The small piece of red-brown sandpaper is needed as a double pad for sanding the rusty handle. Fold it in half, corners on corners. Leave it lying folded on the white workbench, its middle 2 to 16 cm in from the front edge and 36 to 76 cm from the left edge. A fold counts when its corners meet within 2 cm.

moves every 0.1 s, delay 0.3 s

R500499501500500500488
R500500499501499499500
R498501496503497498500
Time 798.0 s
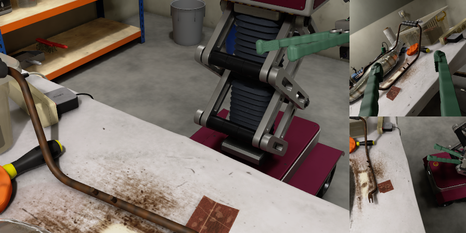C533 R545577415405507469472530591096e614489460

R496503492505495496500
R493504487507493495500
R491506483509492493500
R490507480511490492500
R490507480511489492500
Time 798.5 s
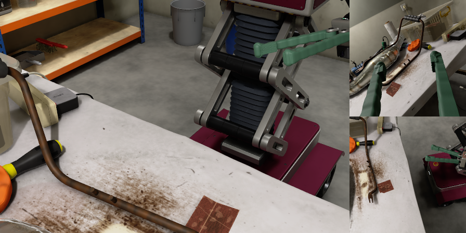C533 R543579412407513464469526591084e612487460

R490506481511489491500
R490506480511489491500
R490507480511489491500
R490507480511489491500
R490506480512489491500
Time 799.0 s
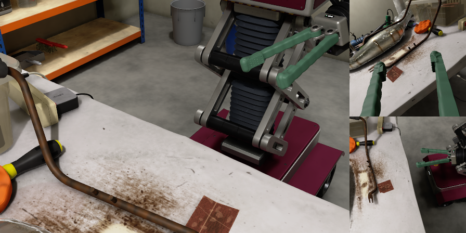C533 R537583400420536452453513587084e599476459

R490507481512489492500
R490507481511489491500
R491508481511489491500
R491509483511489491500
R492511483511489491500
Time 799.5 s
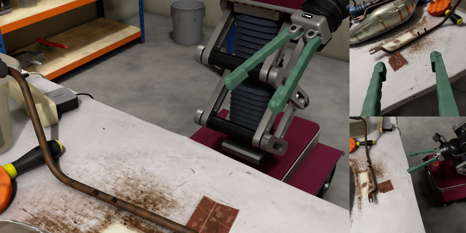C533 R532587389435556448439503579084e587469459

R492513485511490491500
R492515487511490492500
R492517490511490492500e509529483
R493516487510490491500e529544478
R497512482509489491500e529551477
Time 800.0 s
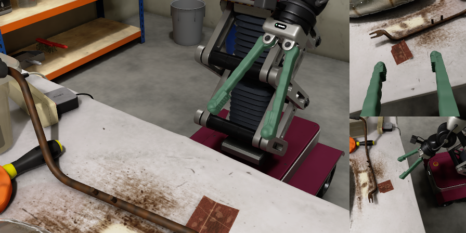C533 R526594379457577453424498565084e573468458

R496511485509489492500e513552477
R495512489509490493500e491545479
R495511493508492494500e480537482
R496508495506495496500e479531485
R499505497503497498500
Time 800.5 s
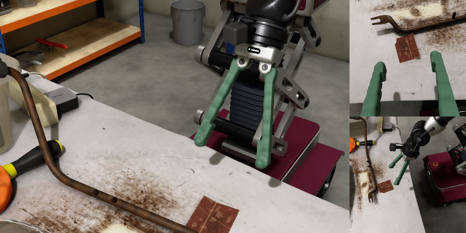C533 R523602370478590462413499549084e582485450

R500501500
hold
hold
hold
hold
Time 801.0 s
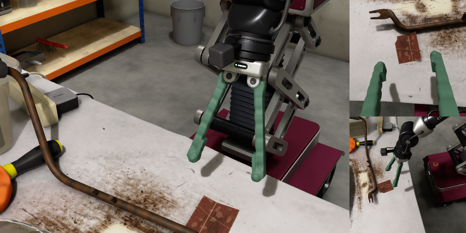C533 R522605368484593467410500544084e579490447

hold
R501498502
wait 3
R499502498500500499475
R498507494
R497514489500500499500
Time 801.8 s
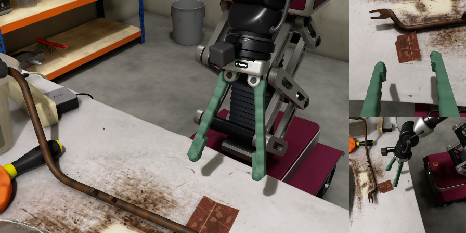C533 R522605368484593467410500544084e578489448

R496517485499500498500
R496519485499500498500
R496519486499500498500
R498515491
R499510496
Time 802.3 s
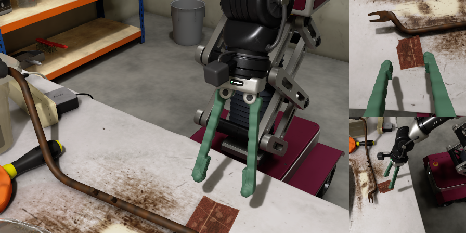C533 R520610363486593467410502544059e575497445

R499503499
R500500501
hold
hold
R500499501
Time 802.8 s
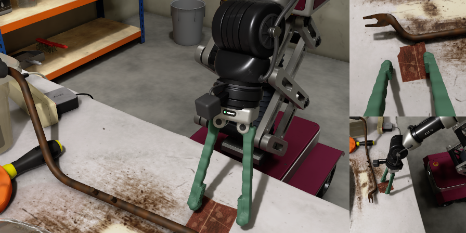C533 R519618358487594467410503544059e571506442

R500504501
R500509502
R501510502
R501508501
R501508502
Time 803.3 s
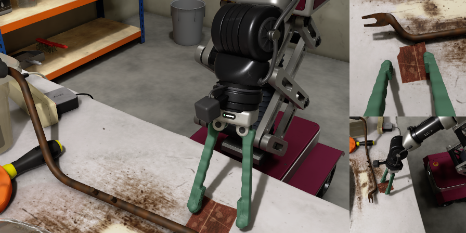C533 R519619358487594467410504544059e571507442

R501507502
hold
hold
R499506503499500499487
R496505504
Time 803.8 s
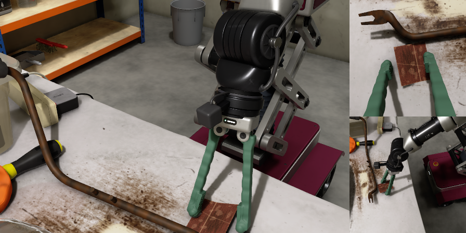C533 R519621358486593467410502544059e571509442

R496504506498500495500
R500504507496500489500
R500503509494500485500
R501503510493500484500
R502504510493500484500
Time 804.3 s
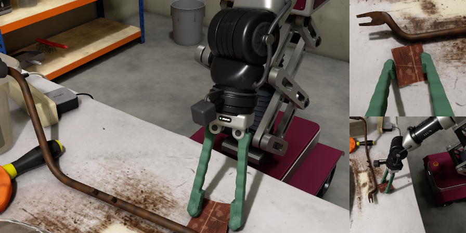C533 R518621359489593465410506544048e570507442

R502505510493500483500
R502505510493500483497
R502505510493500483490
R503505510494500486505
R504505506497500492509
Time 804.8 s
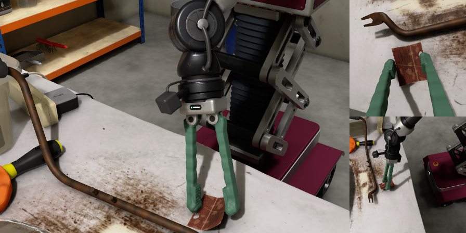C533 R517618362512587453416534541046e550498445

hold
hold
hold
R501500502500500500500
hold
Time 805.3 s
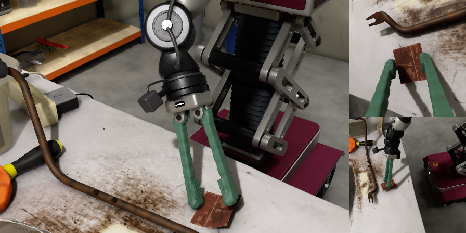C533 R518617364524582448421548539044e538497448

hold
hold
hold
R501500502500500500512
R503501501500500499500
R504504501
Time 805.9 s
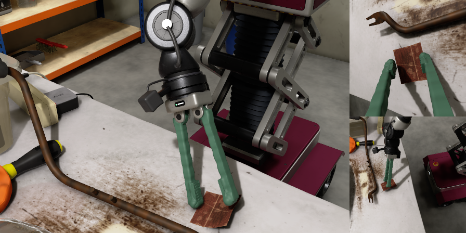C533 R518617364524582448421548539045e538496448

R505507501502500503500
R506508501505500509500
R507508500507500514500
R506508500508501515500
R506507500508501515500
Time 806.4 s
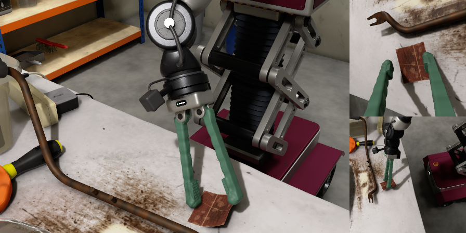C533 R518617363522583449420546539057e540496448

R505506501507500515500
R504504501505500511500
hold
R500501502
hold
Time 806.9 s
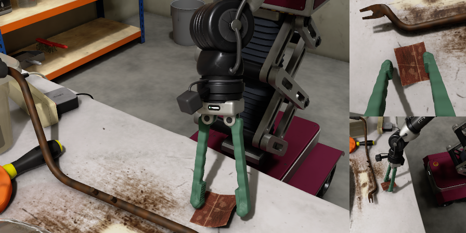C533 R520619363498592461412517543057e561498444

R501501502500500500487
R499502503
R496503504
R496502504497500494500
R497502504494501487500
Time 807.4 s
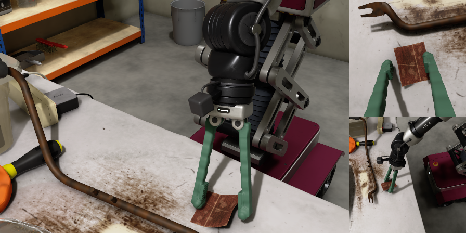C533 R521620363494593463411512544053e566500443

R496502505492501483500
R497502505491500482500
R497504504493500486500
hold
R500506503
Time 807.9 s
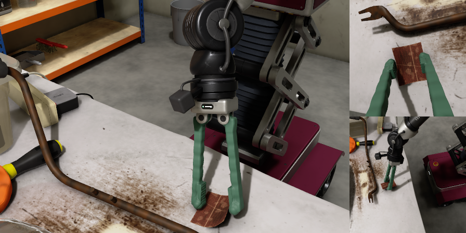C533 R519619363507590457414527543044e553496445

hold
R500507503500500499493
hold
R500506503
R499505503498499493500
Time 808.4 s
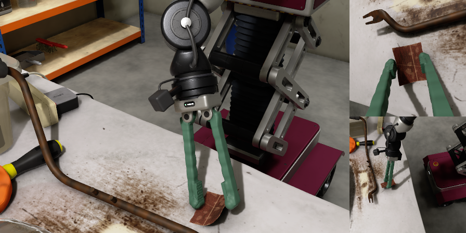C533 R518618363517586451418539541043e543496447

R499503504496499486500
R498503505495498482500
R498503505495497481500
R499504505496498486500
R500505504
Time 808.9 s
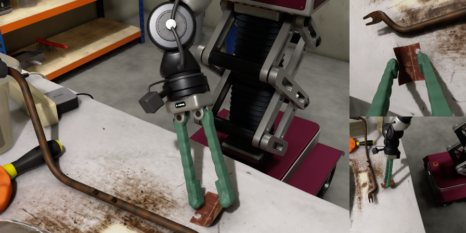C533 R517618364525583449421548539036e537497448

R501505504499500498500
hold
hold
R501506503501500499490
R500506504500500496490
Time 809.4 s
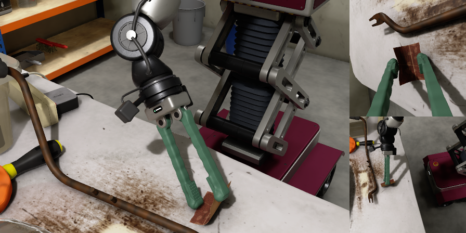C533 R516617364540574446430563534036e527503451

R499505505498499492500
R497504506497498489500
R498503506497498488500
R498504505498499492500
hold
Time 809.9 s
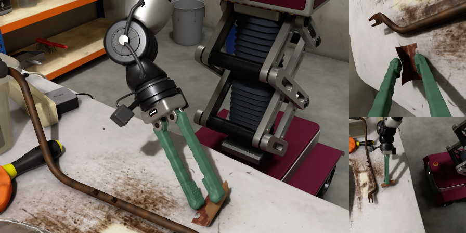C533 R516617365545570445434568532025e523506451

hold
R500505504501500500490
R498506505500500499500
R497506506498500496500
R498504505
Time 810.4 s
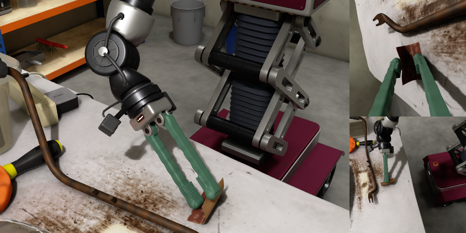C533 R515617365554562444442576528024e518512453

hold
hold
R498505505501500500494
R497507505
R496508506
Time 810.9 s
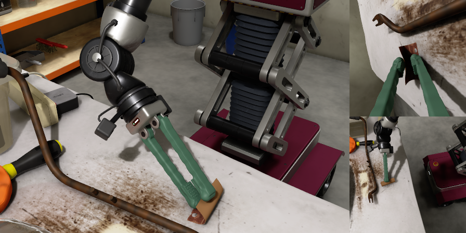C533 R514618366557559442445579527013e515515454

R496508506
hold
hold
R499505504501500501497
hold
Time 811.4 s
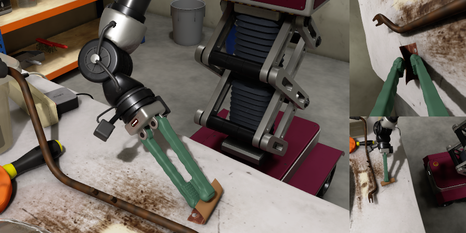C533 R514618366558558443446580526011e515516455

R499504504501500501505
hold
hold
R504501502503501507524
R507497499506501513500
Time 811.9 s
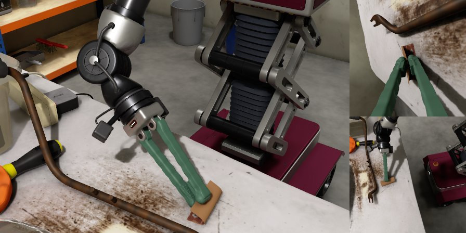C533 R513619366558558443446580527002e514517455

R506500500508501517500
R503504501508501519500
R502500501508501519500
R503494500508502519500
R503487500507502519500
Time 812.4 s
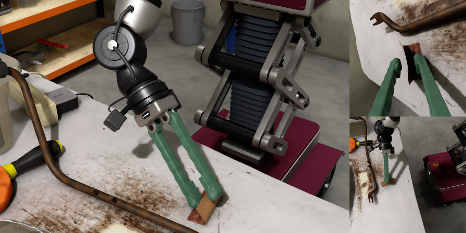C533 R515617365547570447435569532025e523507451

R503482500507501519500
R503483500507501519500
R503487499506501518500
R504491499506501518500
R504494499506501517500
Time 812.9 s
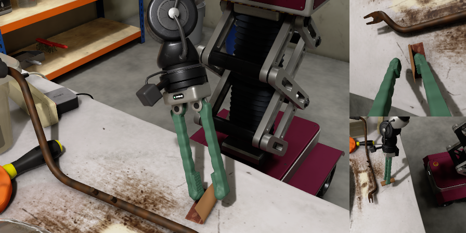C533 R517614365519588457417538541026e545494447

R504498499505500515500
R503500500503500513500
hold
R501499501501501503500
hold
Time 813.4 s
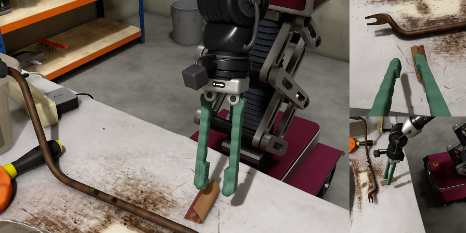C533 R518610364491594466411507544026e568494445

hold
R501501503499499500500
R501504504499498500500
R500507504
R500508503500499500500
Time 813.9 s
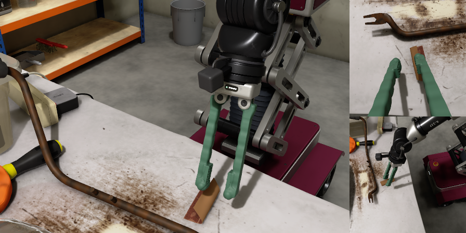C533 R518611363484594468411500545026e574497445

R497507503
R494504504
R494504505
R494506504
R495509504
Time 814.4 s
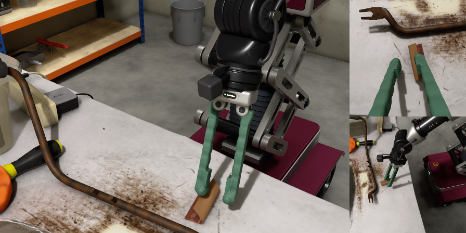C533 R518615365485593468410500543026e571498444

R495511504
R496511504
R497509503
R499505503
R500502503
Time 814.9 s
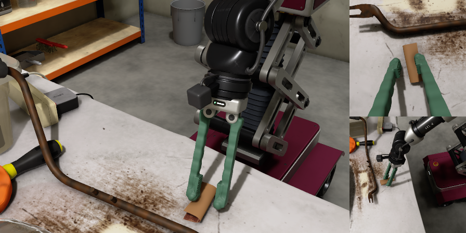C533 R515619366485593468410500543026e569500443

R500496502
R500488502
R501482501
R501481501
R500488502
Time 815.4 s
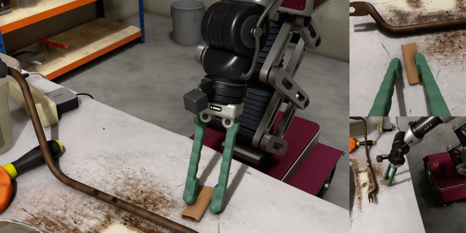C533 R514620367485593468410500543026e568501443

R500495502
hold
hold
R493500495499498500483
R487503489499496500500
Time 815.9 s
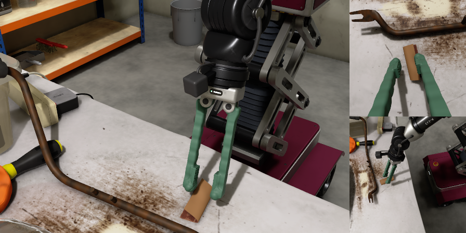C533 R514614367485593468410500543026e569497444

R489510492
R496516498
R500515501
R499513502
R500509502500500500500
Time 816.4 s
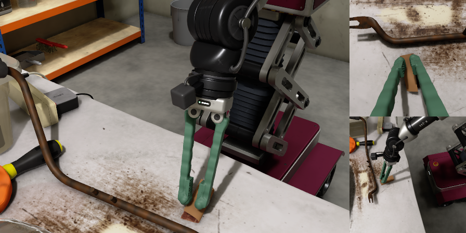C533 R510617363486593467408500539008e565501443

R501504502
R501497503
R502488504
R506480510
R511477517
